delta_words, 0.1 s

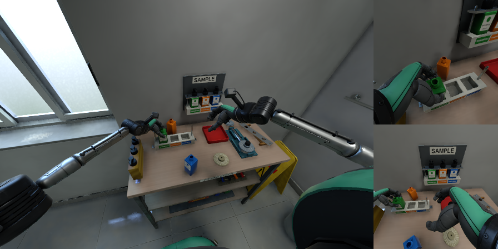R 110 347 414, -57 82 9, 15 0 99, 61, tips 15 8 124, 24 85 125, 6 85 125, -10 41 66, -22 39 60. L -129 496 507, 52 85 13, 22 2 -97, 42, tips 15 -17 125, 21 -74 125, 4 -74 126, -12 -74 122, -28 -70 109. Base. Camera 600, 1 65 76, 100 -1 0

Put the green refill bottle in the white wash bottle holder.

R open 1t500500500i500500500m500500500r500500500l500500500 L down 6 near 1 tipaway 0 close 15t501487498i500507499m500503499r500501500l500500500 B500500500
